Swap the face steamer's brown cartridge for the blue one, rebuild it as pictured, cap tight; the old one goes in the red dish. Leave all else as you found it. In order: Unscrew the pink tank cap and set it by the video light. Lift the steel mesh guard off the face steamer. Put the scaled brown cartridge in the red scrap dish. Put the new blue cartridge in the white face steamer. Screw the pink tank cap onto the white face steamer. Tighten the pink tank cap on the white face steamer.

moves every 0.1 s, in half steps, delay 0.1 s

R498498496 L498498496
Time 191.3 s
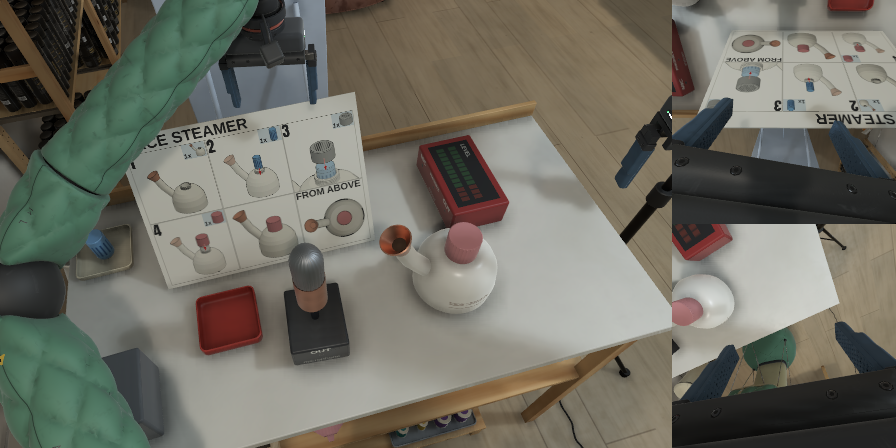C555 R606627359500600500600500505110e702627299 L470627402500600500400500496110e396626314

B501495500
B504484500
B507470500
B509460500
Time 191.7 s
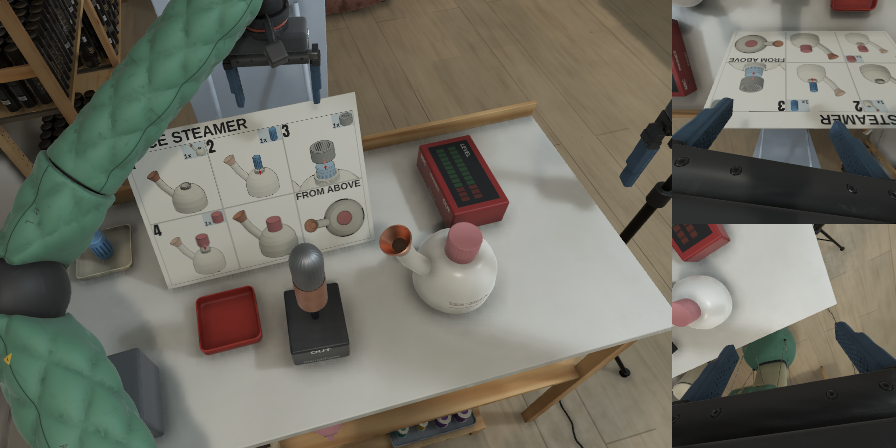C555 R609626360501600500600499505110e705627300 L473627403500600500400500495110e400626315

R512500501 B510456500
B509460500
B507469500
B504483500
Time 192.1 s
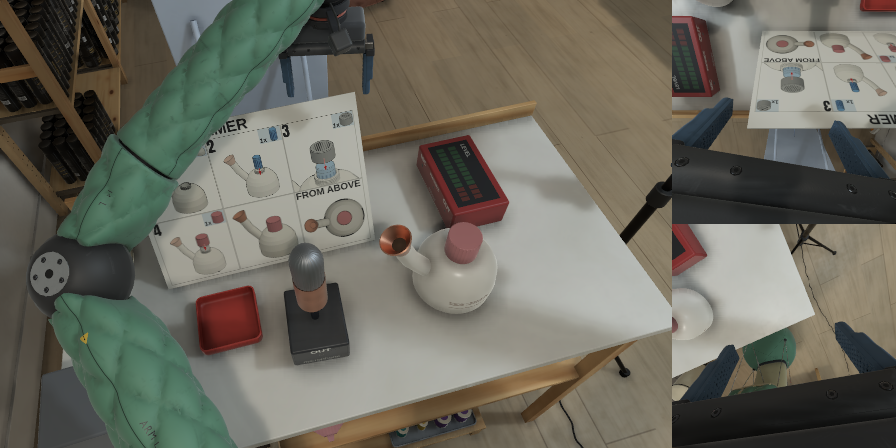C555 R629627365499600500600501505110e722627305 L493627408499600500400499495110e416626320

hold
hold
hold
L509496500
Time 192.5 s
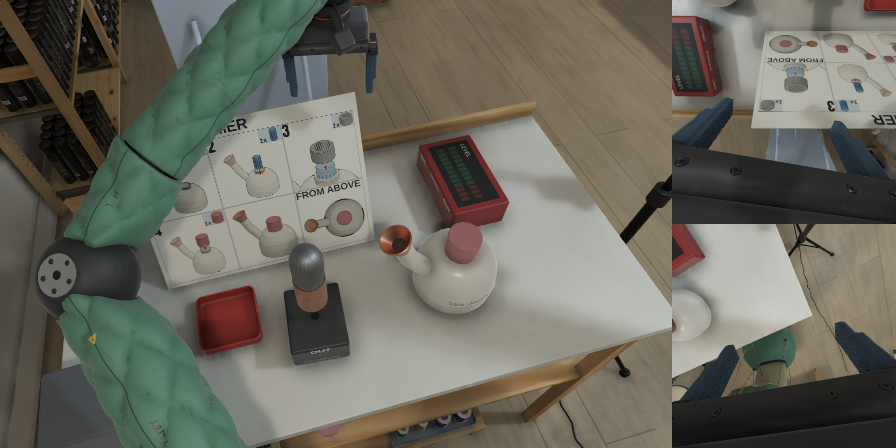C555 R628626365500600500600500505110e725627307 L492627408500600500400500495110e419626320

hold
hold
hold
hold
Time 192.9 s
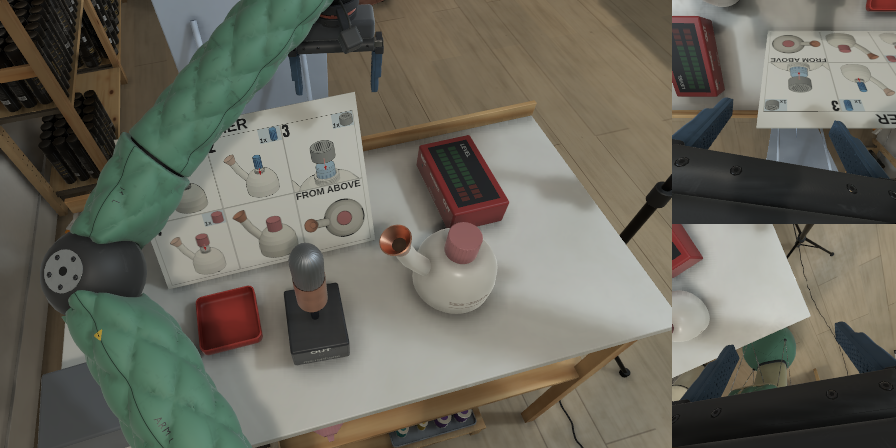C555 R630627366500600500600500504110e726627306 L494627409500600500400500495110e421626321

R476502495500520500464e488476503 L500502471493482499466e498494496
R454508496500542500500e481446497 L507506442486462498500e486474478
R432512496502562499500e468434506 L510510416480442494500e471452456
R418514493502574499500e458448523 L515514401475432489500e464442439
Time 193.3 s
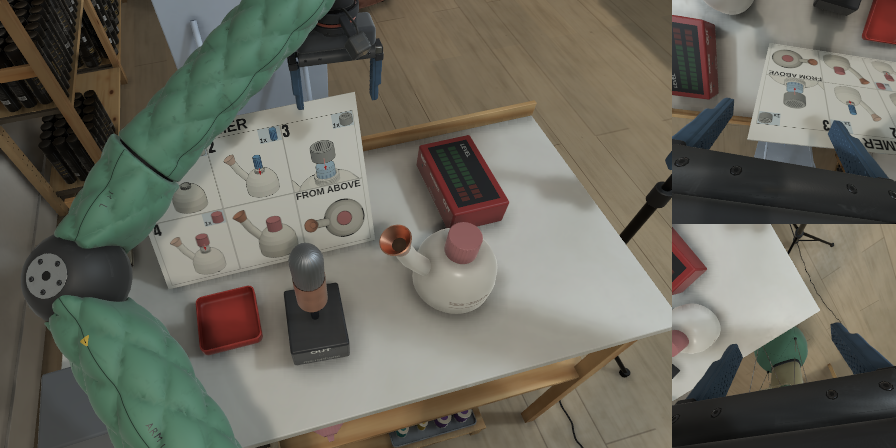C555 R624628366500600500599500484091e724621305 L495629401501600493403500477097e418623318

R408516495500582500500e448460536 L518522395471424485500e455466439
R404518497501588502500e442462542 L525528394471418480500e445502441
R404520497501588502500e439462541 L529536399476418476500e434530442
R404520495500588500500e436460538 L532536400479418472500e426548437
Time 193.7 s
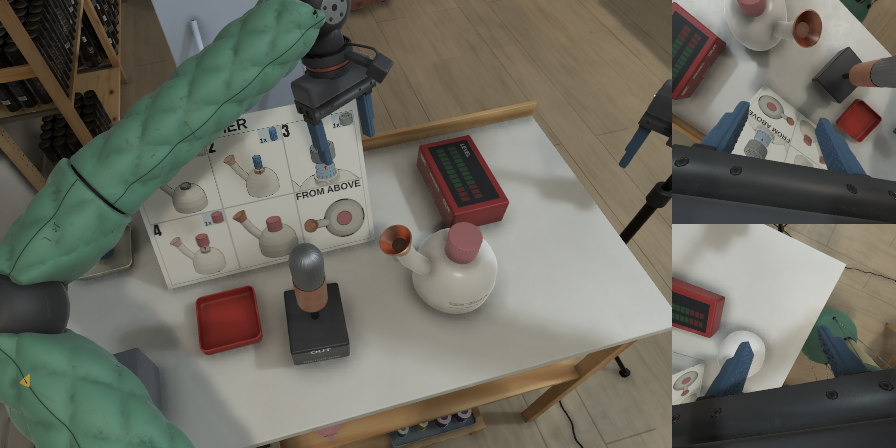C555 R602633365500600500566500424074e712608311 L501635377524595480436501423076e403617300

R405520494500588500500e433458537 L533538402482418469500e421560426
R404522495501590502500e428456535 L534540406487418466500
R405522494501590502500e427458533 L531532422493430470500
R410526495501590502500e423460533 L525522443496448477500
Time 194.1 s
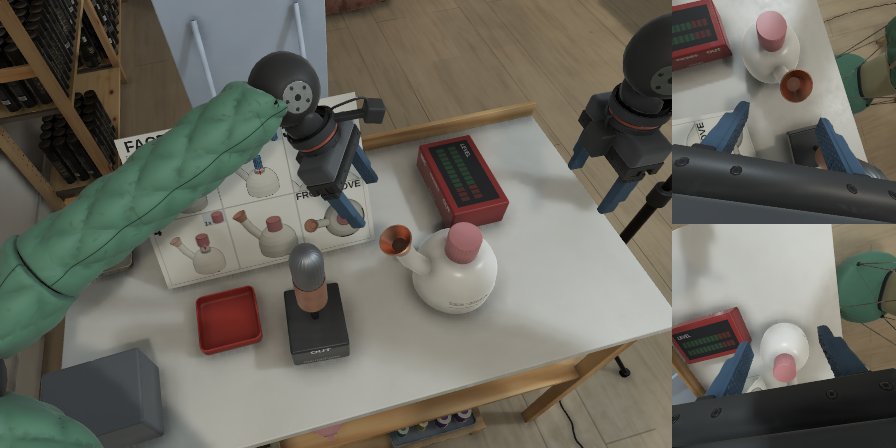C555 R584638364500600500514499401074e702600316 L507643360550586492482501402076e390625286

R413528497501590502500e423468535 L516512468498472486500
R416534498500588500500e421478538 L508504488499490494500
R413540497500590500500 L504498498499498498500
R415544497503590501500 L502496499
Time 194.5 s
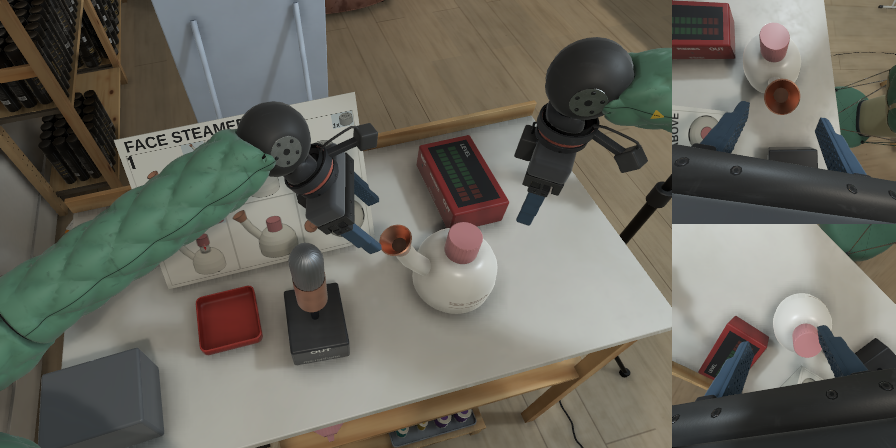C555 R565645364501600499451500413074e686592321 L509646355557582500500500400076e384630276

R423550495503590501500
R433558493501588502500e423474519
R456556496501572502500e440482514
R479548496501554502500e461492511
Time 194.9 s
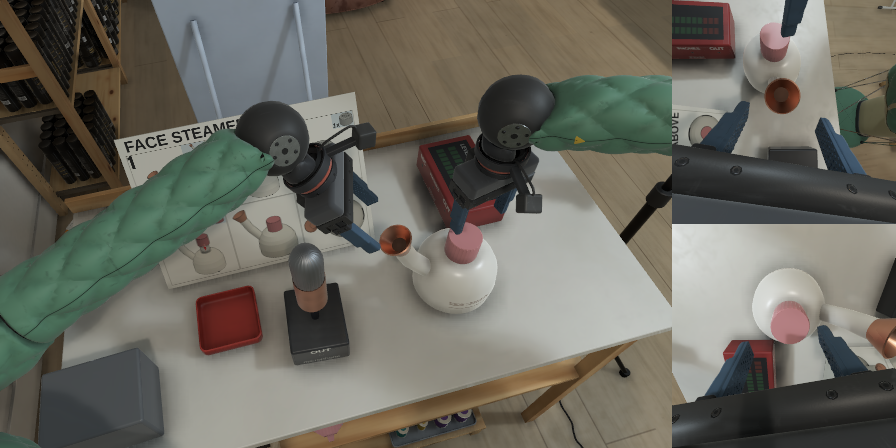C555 R549657363500600500408500460074e670585325 L509646355557582500500500400076e384630276

R495528498501530502500
R502508499500512500500
hold
hold
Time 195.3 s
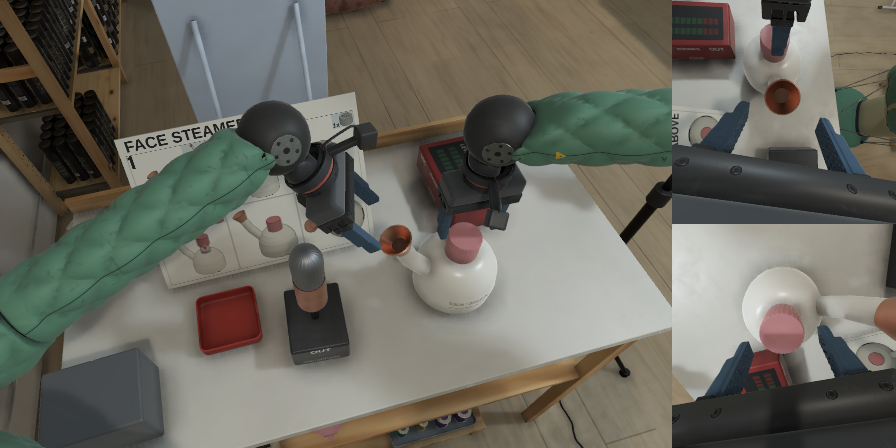C555 R547662364500600500402500478074e666583325 L509646355557582500500500400076e384630276

hold
hold
R503496497
R506494495 L507496497
hold
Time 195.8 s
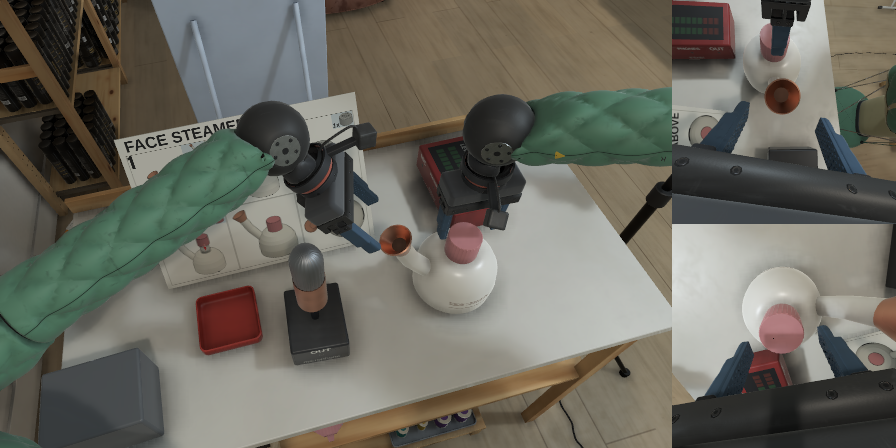C555 R547662363500600500402500478074e666583325 L509646355557582500500500400076e384630276

hold
L501496497
R502498499
R502500499 L504500498
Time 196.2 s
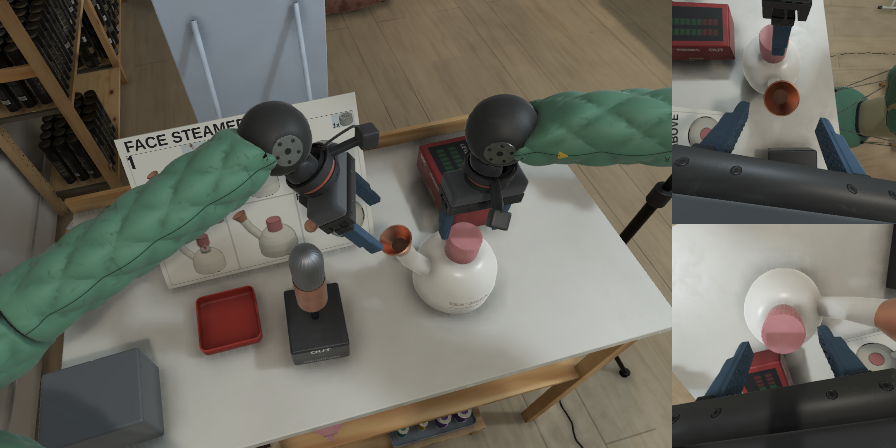C555 R548662363500600500402500478074e666583325 L509646355557582500500500400076e384630276

R503524501 L524528500
R504552505 L545558502
R504560505 L549566502
R503552503 L544556500
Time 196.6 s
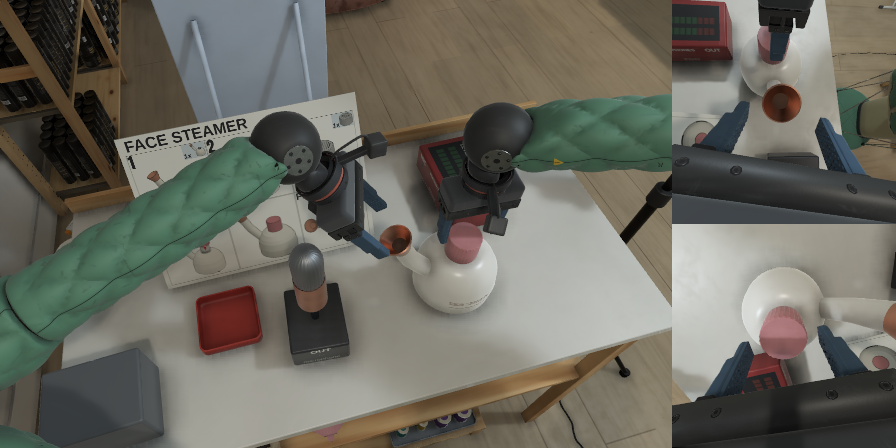C555 R548667364500600500402500478074e666585327 L514652355557582500500500400076e385631279

R501530497 L530534498
R500516496 L517518494
L506506495
L504500498
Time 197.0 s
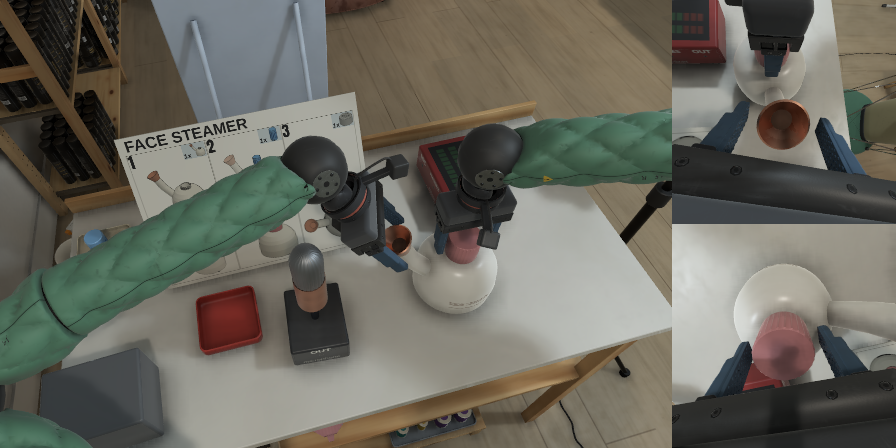C555 R548675364500600500402500478074e665588330 L520661355557582500500500400076e387632283

hold
R504498498501500502460 L504496498500500500470
R504498498501500502460
R503498497500500500460
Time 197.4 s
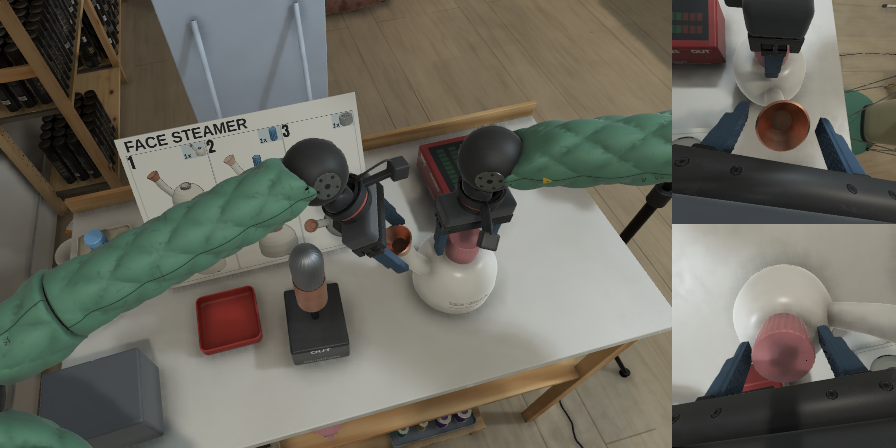C555 R548676364500600500402500478074e666589330 L520661355558582500500500400076e387633284

R501498497500500500460
R502498499500500500490
R502498499500500500490
R502498499500498500490 L502496499500500500492
R502498499500482500500e494512511
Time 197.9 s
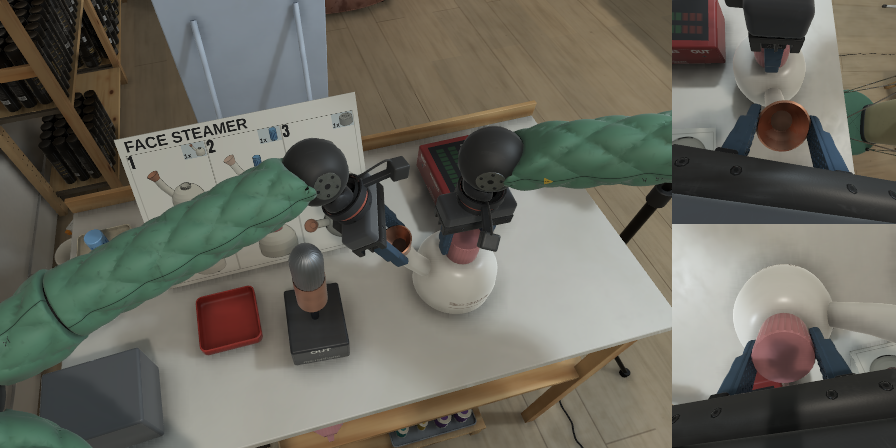C555 R548676364500600500403500478056e666589330 L520661355558582500500500400052e387633284

R502498499500458500500
R502498499500428500500
R504496498500406500500e509550529
R504496498500396500500
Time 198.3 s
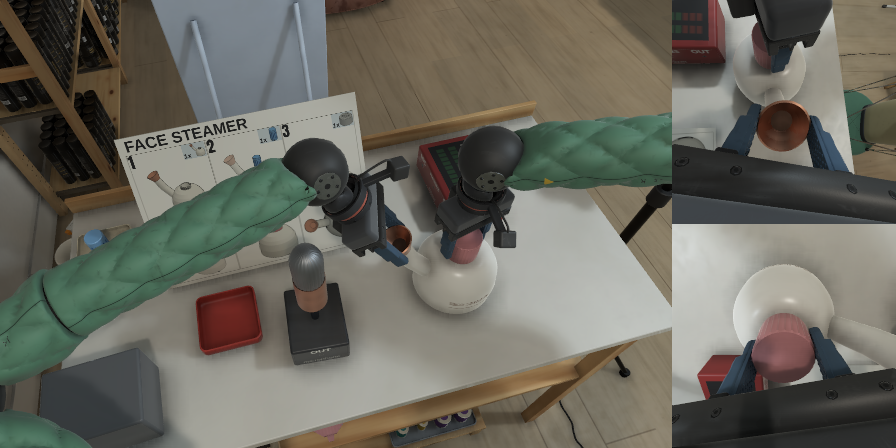C555 R548676364500600500417500443056e667592332 L520661355558582500500500400051e387633284

R504496498500394500500e506552528
R504496498500394500500 Le503494503
R504498498500396500500
R504496498500396500500e503550525
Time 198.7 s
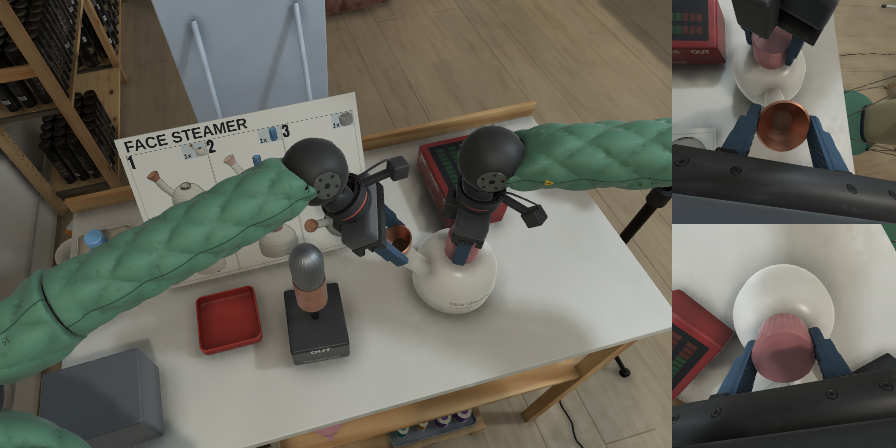C555 R548676364500600500481500402056e670601336 L520661355558582500500500400051e387632283

R504496500500394500500
R503496501500394500500e499546522
R504496500500394500500
R503498501500394500500e498544521
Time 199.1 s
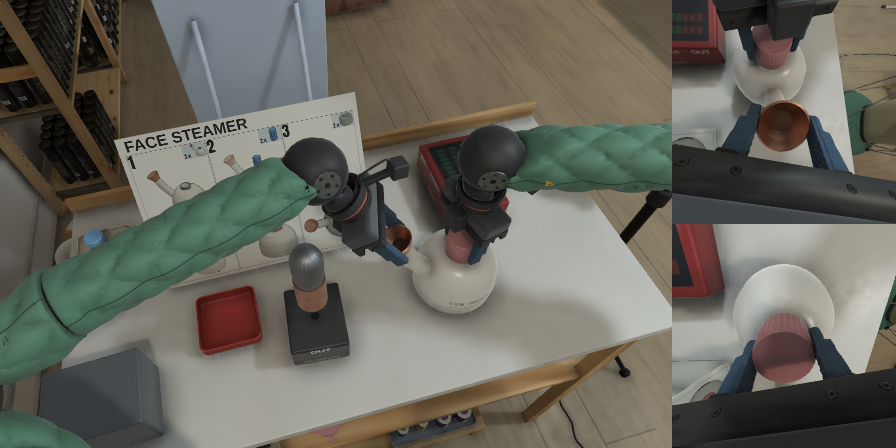C555 R548675364500600500555500416056e671610340 L520661356558582500500500400051e387631283

R503498501500396500500
R503496501500394500500e497542519
R503496501501394502500
R503498501501396502500e496540515
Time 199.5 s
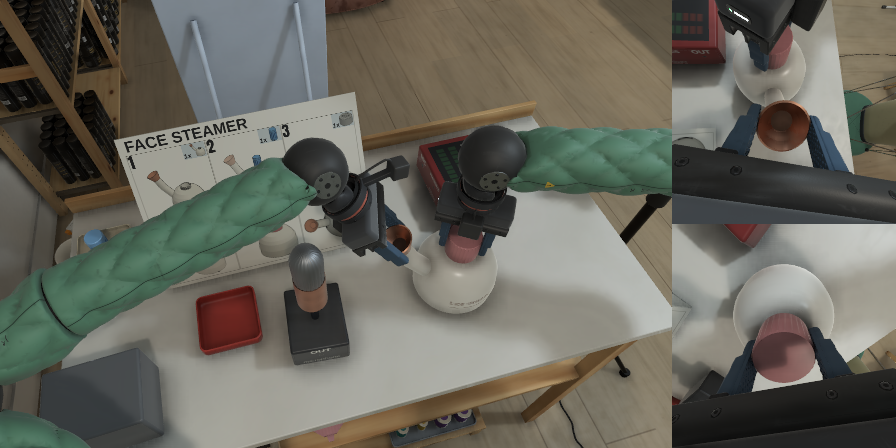C555 R548675364500600500598500479056e672618343 L520661356558582500500500400051e387631283

R503498501501396502500
R503496501500396500500
R501496502500394500500e491536515
R500496500501394502500
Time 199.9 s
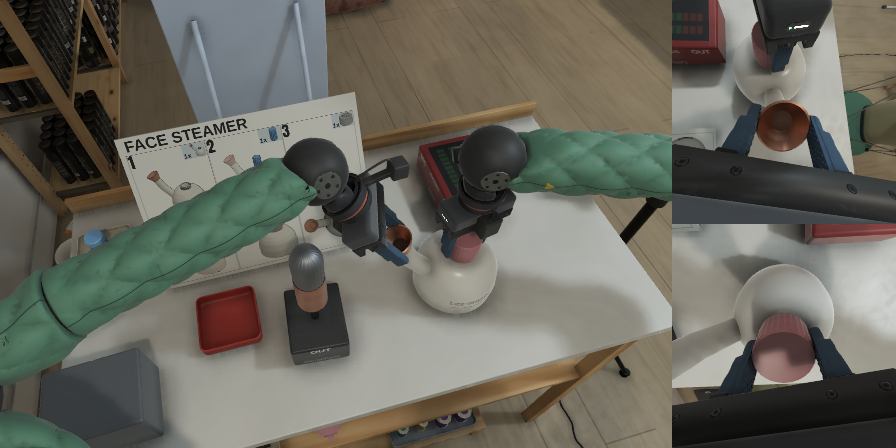C555 R548675364500600500585500552056e672625345 L520661356558582500501500400051e387632283

R500498500501396502500
R500498500501412502500e496532511
R500498500500436500514
R500498500500464500500
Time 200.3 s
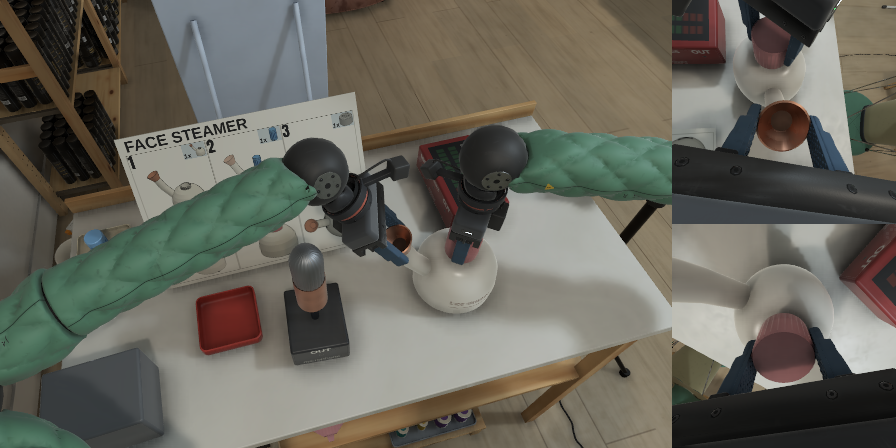C555 R548675364500600500534500594056e672631347 L520661356558582500500500400051e387631283

hold
hold
R501496497501502502500
R503496497501526502500
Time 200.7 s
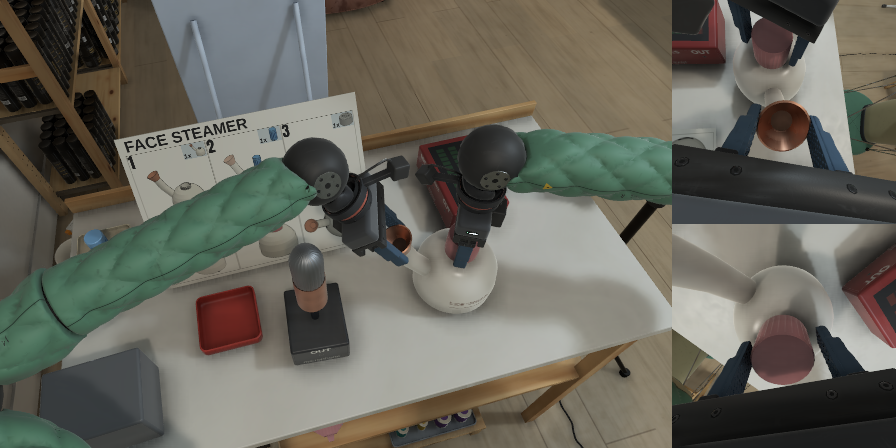C555 R548675364500600500524500597070e672632348 L520661356558582500500500400051e387631283

R503496497500552500500
R501496497500544500500
R501498497500518500500
R502498499500504500500
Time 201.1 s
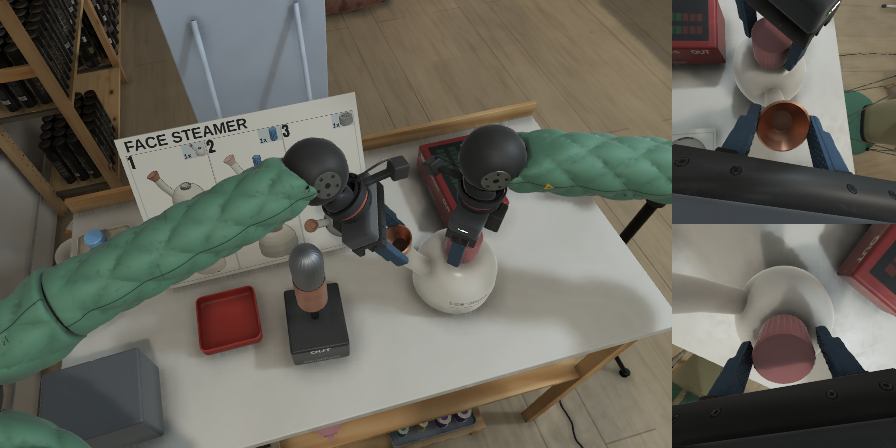C555 R548675364500600500549500587070e672631347 L520661356558582500500500400051e387631283

Re496500502
hold
R503496497
hold
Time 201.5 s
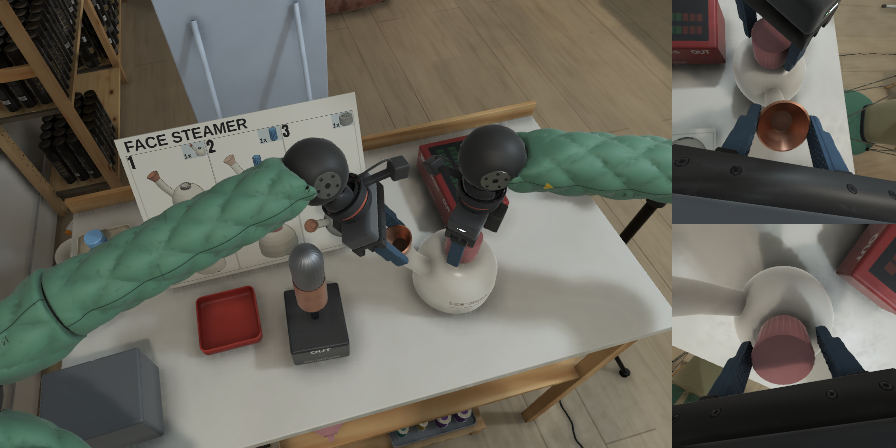C555 R548675364500600500549500587070e672630347 L520661356558582500500500400051e387631283

hold
R501496497500544500500
R501498497500588500500e497484497
R501498497500606500500
R504498498500606500500e497474493
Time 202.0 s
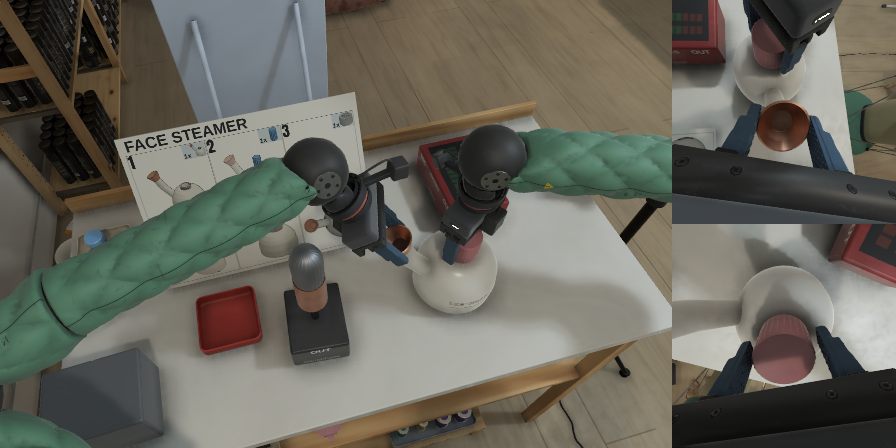C555 R548675364500600500580500560070e672626346 L520661356558582500500500400051e387631283

R502496499500608500500
R502496499500606500500
R501496497500608500500e495472494
R503498497500606500500
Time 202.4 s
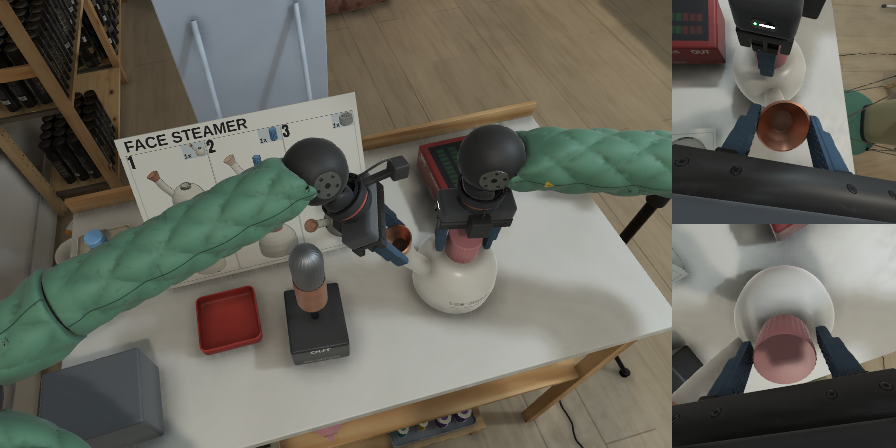C555 R548675364500600500600500495070e672621344 L520661356558582500500500400051e387632283

R503496497501608502500e493468490
R502498499501608502500
R502496499502608499500e489468490
R501498497500608500500
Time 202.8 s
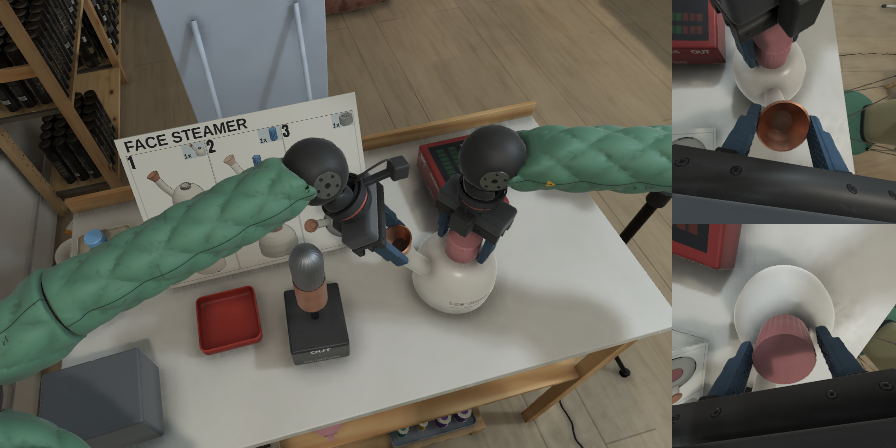C555 R548675364500600500567500426070e672613341 L520661355558582500500500400051e387631283

R501496497500606500500e489466490
R504496498500608500500
R503496497500608500500e485462487
R501498497500608500500
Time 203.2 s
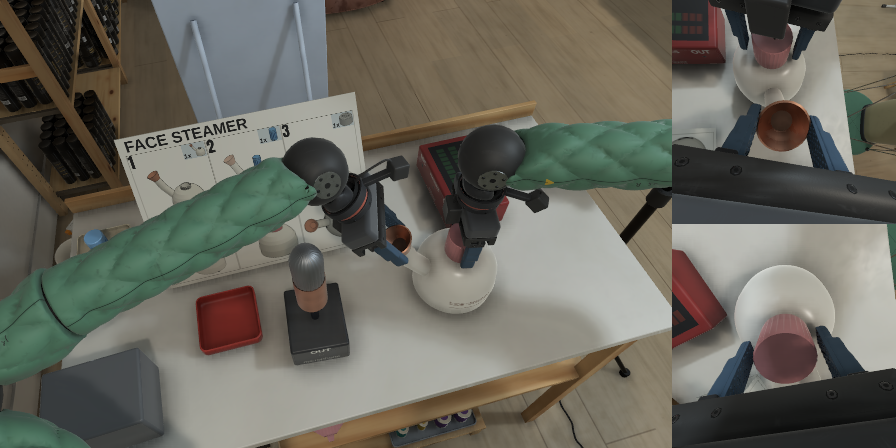C555 R548675364500600500495500400070e670604338 L520661355558582500500500400051e387631283

R502496499500606500500e482460484
R502496499500608500500
R501496497502608499500
R501496497502606499500
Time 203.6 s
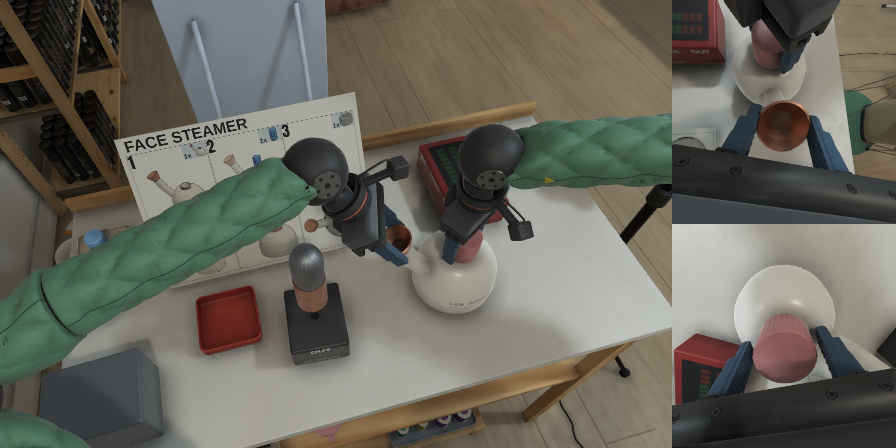C555 R548675364500600499419500442070e667592332 L520661355558582500500500400051e387631283

R503496497501608502500e476456480
R504498498501606502500
R504496498500606500500
R502498499500606500500e461454476
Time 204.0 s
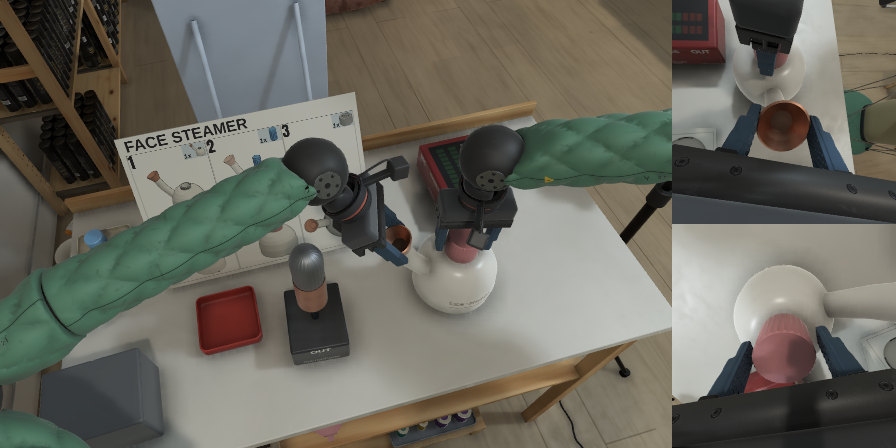C555 R548675364500600500401500516070e663582326 L520661355558582500500500400051e387631283

R502496499500608500500
R501496497500604500500
R503496497500588500500
R504496498500562500500
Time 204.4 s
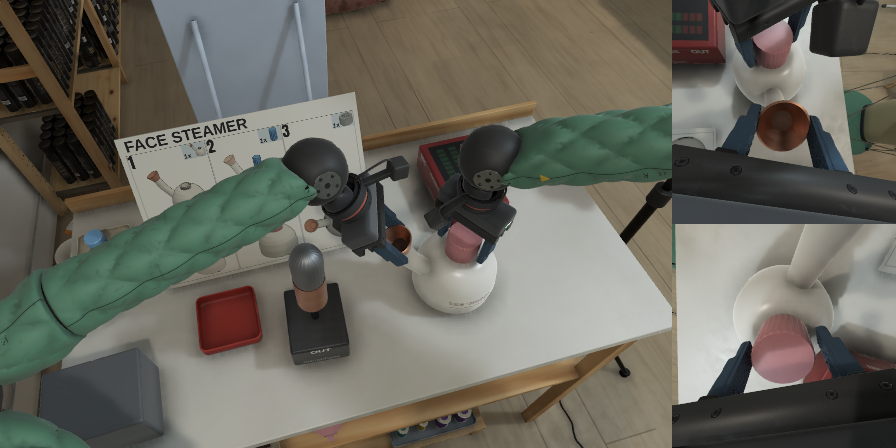C555 R548675364500600500434500575070e657573320 L520661355558582500500500400051e387631283

R504498498500532500500
hold
hold
R501498497500500500460
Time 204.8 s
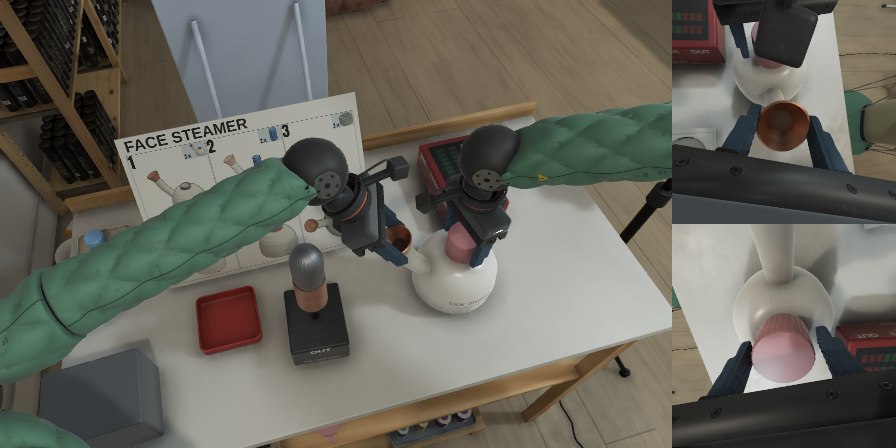C555 R548675364500600500458500591070e655569317 L520661355558582500500500400051e387631283

R501496497500500500460
R501496497500500500460
hold
R502498499500500500490
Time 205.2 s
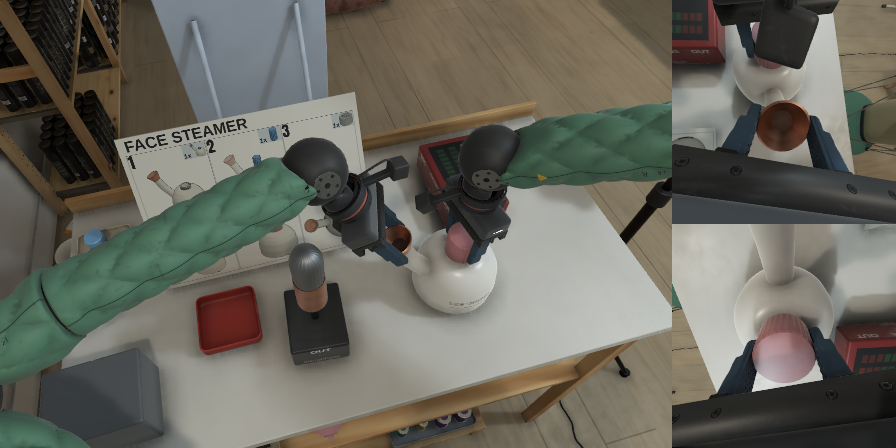C555 R548675364500600500458500591056e654569317 L520661355558582500500500400051e387631283

R502498499500500500490
R502498499500496500490
R502498499500478500500
R502498499500454500500
R502498499500424500500e518546536
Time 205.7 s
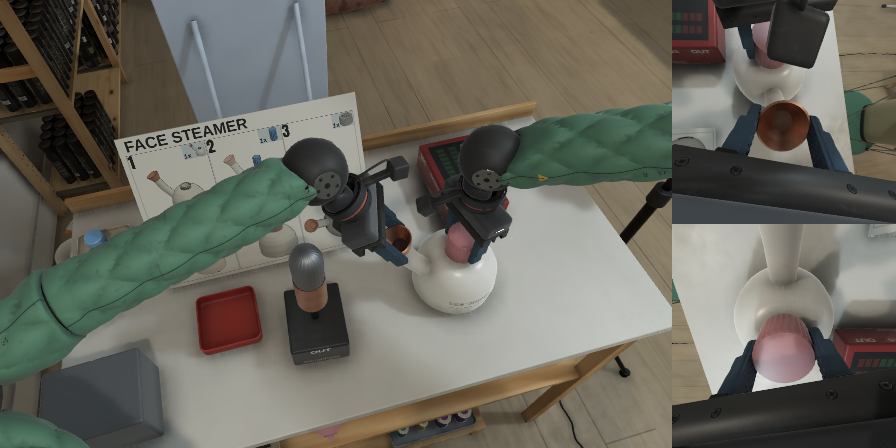C555 R548675364500600500449500586056e655570318 L520661355558582500500500400051e387631283

R502498499500402500500
R502498499500390500500
R502496499500390500500e523564547
R502496499500388500500 L503496497
